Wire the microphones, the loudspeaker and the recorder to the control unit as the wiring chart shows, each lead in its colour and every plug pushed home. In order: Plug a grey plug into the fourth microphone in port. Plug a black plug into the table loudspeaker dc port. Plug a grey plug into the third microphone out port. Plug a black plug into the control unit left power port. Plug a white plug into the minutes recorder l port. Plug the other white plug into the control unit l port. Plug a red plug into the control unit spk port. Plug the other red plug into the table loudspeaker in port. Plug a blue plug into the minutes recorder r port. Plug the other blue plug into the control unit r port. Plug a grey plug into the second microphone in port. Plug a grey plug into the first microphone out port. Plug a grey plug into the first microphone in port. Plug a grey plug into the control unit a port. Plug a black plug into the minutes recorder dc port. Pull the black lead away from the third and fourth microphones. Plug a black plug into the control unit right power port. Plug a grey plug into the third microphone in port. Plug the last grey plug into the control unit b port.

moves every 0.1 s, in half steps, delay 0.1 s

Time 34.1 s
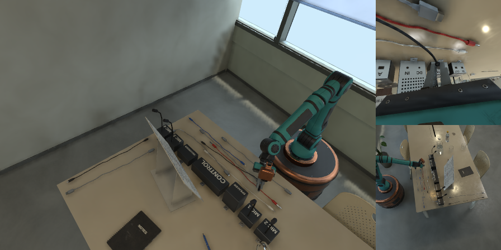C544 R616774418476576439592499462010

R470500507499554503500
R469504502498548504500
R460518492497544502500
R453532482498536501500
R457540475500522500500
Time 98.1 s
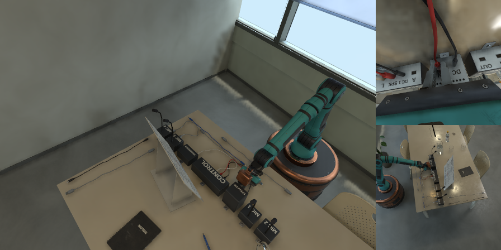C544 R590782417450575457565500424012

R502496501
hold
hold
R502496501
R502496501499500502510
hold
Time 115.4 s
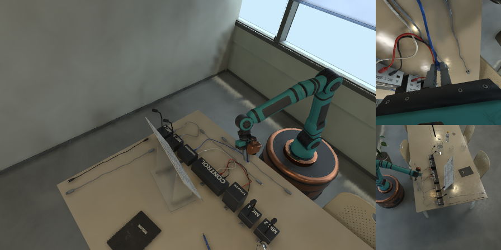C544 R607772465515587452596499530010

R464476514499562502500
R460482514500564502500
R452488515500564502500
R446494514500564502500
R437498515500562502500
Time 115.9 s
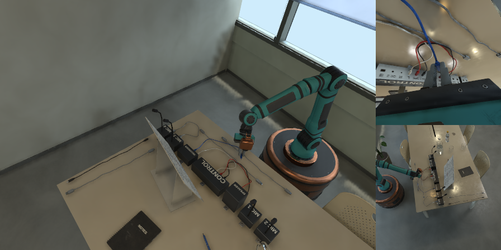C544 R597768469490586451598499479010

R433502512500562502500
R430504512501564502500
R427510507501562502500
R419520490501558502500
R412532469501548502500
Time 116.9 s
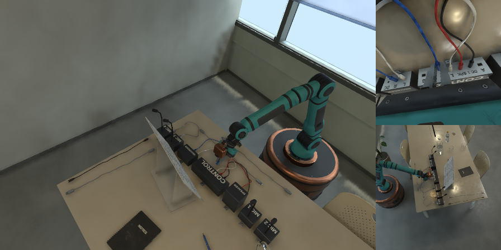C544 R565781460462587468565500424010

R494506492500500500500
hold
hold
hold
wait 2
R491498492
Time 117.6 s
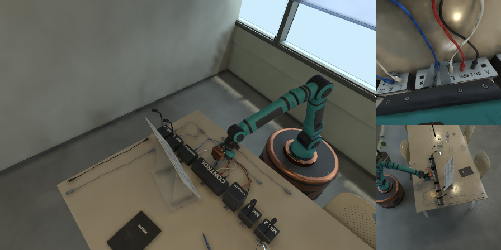C544 R564782459462587468565500424010

R482498484
R479498482
R485498487
R488496490
R491496489
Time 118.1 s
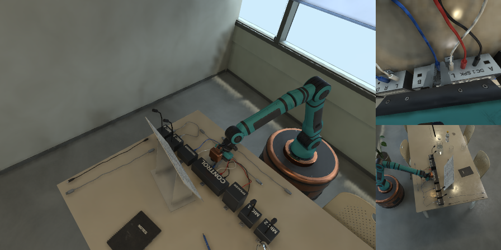C544 R560782456462587468565500424010

R489496488
R486496488
R486496488
R485498487
hold
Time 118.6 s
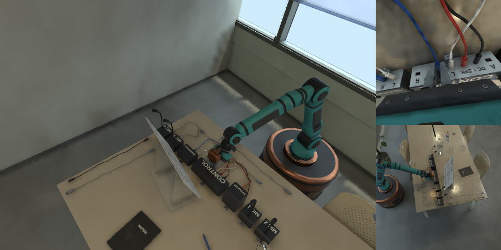C544 R558782454463588468565500424010

hold
R498498496
R500498500
hold
hold
R503496500500500500500
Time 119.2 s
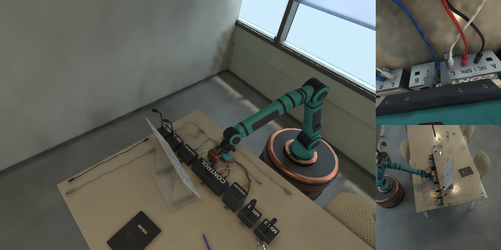C544 R558782454463587468565500424010

hold
hold
hold
R502496501500500500512
hold
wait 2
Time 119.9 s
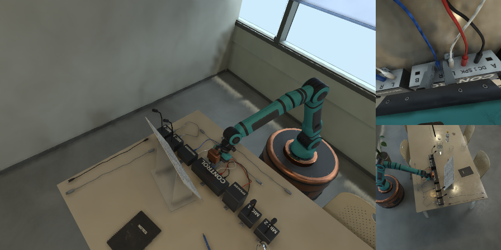C544 R558782455463587468565500424022

R503496500
R511470496499496502500
R523438491499490502500
R563422483499474502500
R605432471499454501500
R637456463500440500500
R650474460500434500500
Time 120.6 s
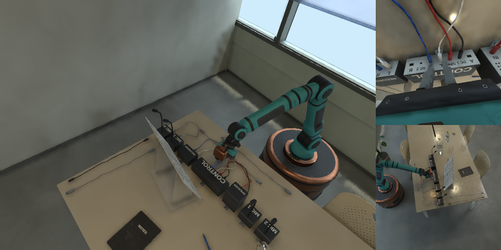C544 R571770451469587461579500438022

R655486460500432500500
R657494461499432498500
R658496462499432498500
R656500462499430498500
R655498461500430498500
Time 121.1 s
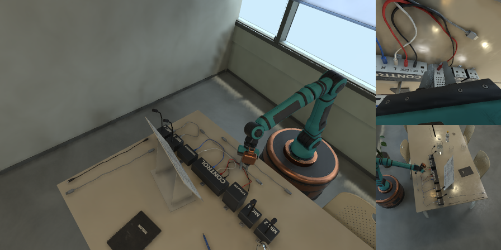C544 R606768441493587450599501487022

R656500462500430498500
R655506464500432498500
R655510464500432498500
R642518469501438496500
R626522473501444496500
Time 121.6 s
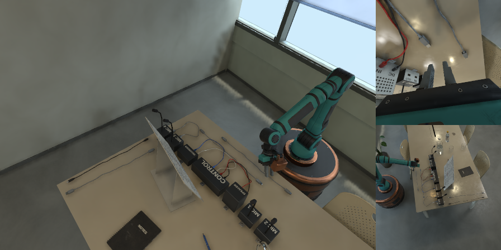C544 R644770432521587455590501544022

R600522478501456498500
R578520484501466498500
R547512492500478497500
hold
hold
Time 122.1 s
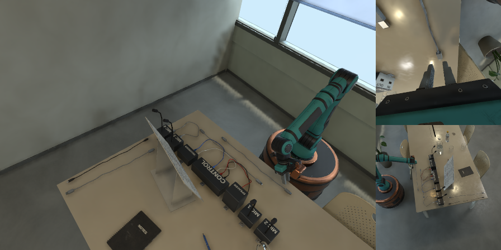C544 R660774428532587462576500565022

R502498501500500500500
hold
R502500501500500500507
R507516495
R516538485500502500500
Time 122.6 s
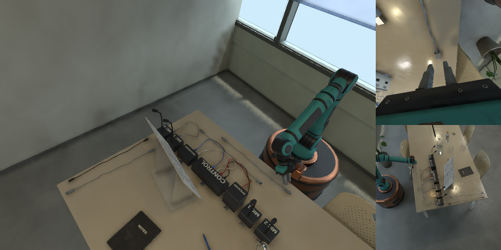C544 R660775428533587462576500565029

R521554479
R521558479
R514550486
R509540492
R503524500
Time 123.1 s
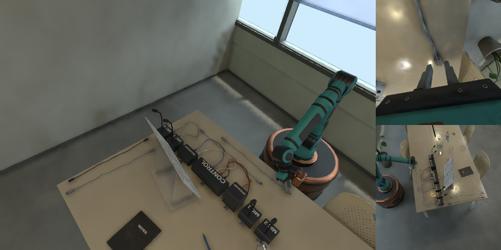C544 R664786424532587462576500564029

hold
hold
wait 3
R500498503
R499498504
hold
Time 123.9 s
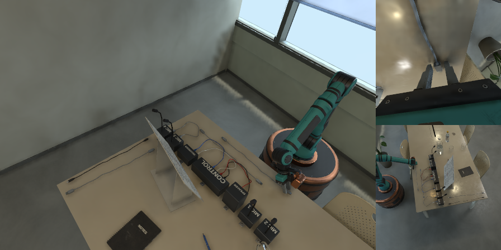C544 R664789424532587462576500564029

hold
hold
R502498501500502500471
hold
hold
hold
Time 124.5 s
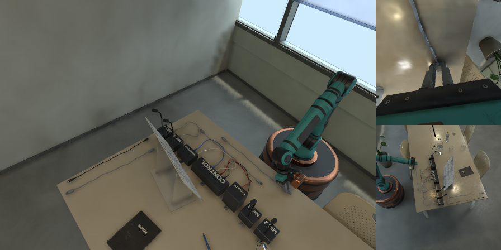C544 R664789424532587462577500564015

hold
hold
R504460498
R509428489500506500500
R531416456499522502500
R556438422500540500500
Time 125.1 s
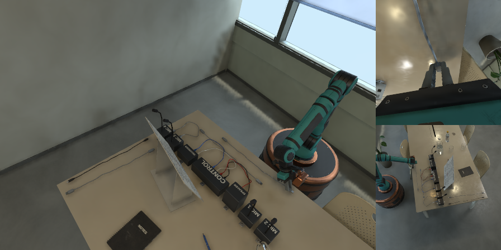C544 R667778419528587459582500557015

R576462392500552500500
R577474383497558501500
R564484387497562501500
R543488396496566500500
R507492414498568501500
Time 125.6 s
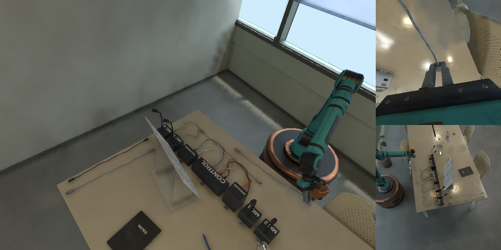C544 R680773396509587452598500518015

R474494434498568502500
R437498453498566500500
R413502465498566500500
R397504474498568500500
R393504477499568502500
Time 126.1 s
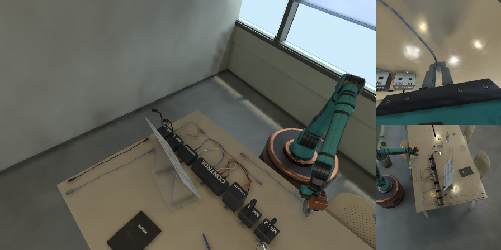C544 R664774384481587454592499460015

R394504479499568503500
R395506478499564503500
R400518473501554502500
R410532469501542502500
R430540469501526501500
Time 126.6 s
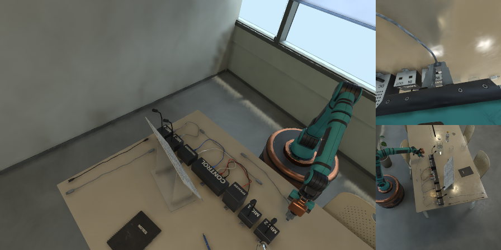C544 R644777378465587466569499427015

R451538473
R473522485
R490508494499500502500
hold
hold
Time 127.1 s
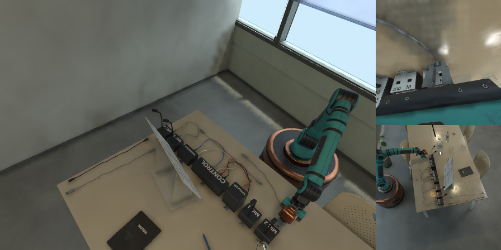C544 R638783374462587468565500424015

R500498503
R499498502
R490498494
R480496486
R479498485
R482496487
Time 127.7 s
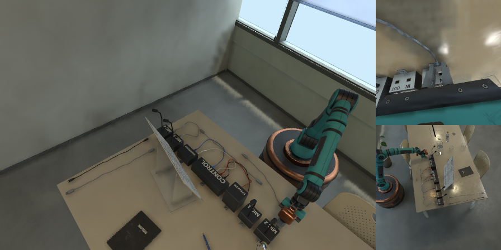C544 R635783372462587468565500424015

R488496492
R488496492
R488496492
R487496491
R487496491
